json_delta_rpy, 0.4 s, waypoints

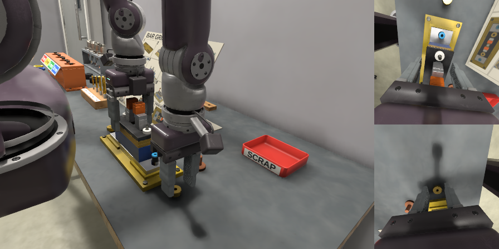R 298 -170 38, 0 1 -100, -100 -1 0, 40. L 297 27 88, 0 0 -100, 100 2 0, 72. Base. Camera 90 -442 317, 57 71 -42, 80 -60 6

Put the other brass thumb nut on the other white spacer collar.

{"right": {"position": {"x": -0.2, "y": 0.6, "z": 0.3}, "grip": 0.43}, "left": {"position": {"x": -5.5, "y": 133.0, "z": -13.8}, "rotation": {"roll": 0.2, "pitch": 0.1, "yaw": 0.0}}}
